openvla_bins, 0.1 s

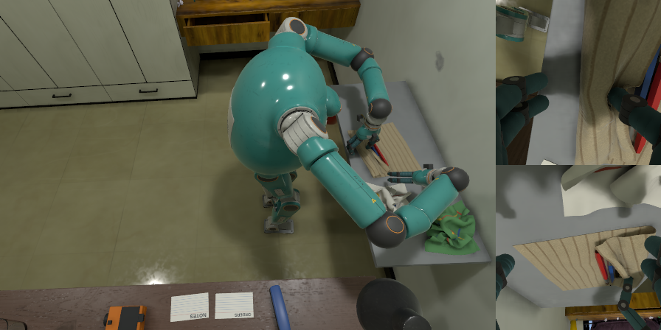R 604 43 1047, 2 0 100, -100 4 2, 119, tips 0 -69 145, 12 68 147, -12 67 147. L 469 -69 1169, 4 54 84, 97 -22 10, 55, tips 0 37 145, 12 -36 147, -12 -35 146. Base. Camera 1840, -5 -53 -85

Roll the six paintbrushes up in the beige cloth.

128 128 128 128 128 128 240 128 128 128 128 128 128 128 128 128 130 124 124 128 128 128 112 128 128 128 128 128 128 128 128 128 128 128 128
